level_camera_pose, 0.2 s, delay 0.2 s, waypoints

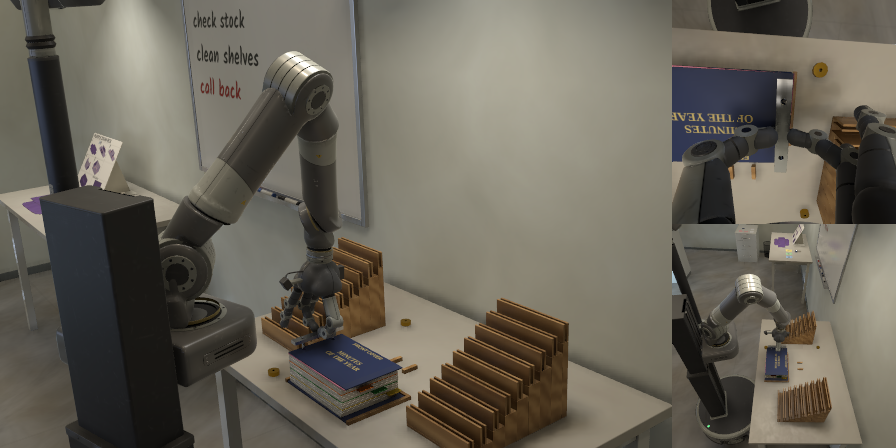R -88 753 1677, -9 100 -1, -56 -4 82, 10, tips 0 -20 158, 30 99 175, 0 14 160, -30 95 176. Base. Camera 861, -2 28 96, 100 6 0
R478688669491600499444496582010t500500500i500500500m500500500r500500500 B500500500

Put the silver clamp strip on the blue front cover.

R478690669491600499444496583000t500505497m500492496
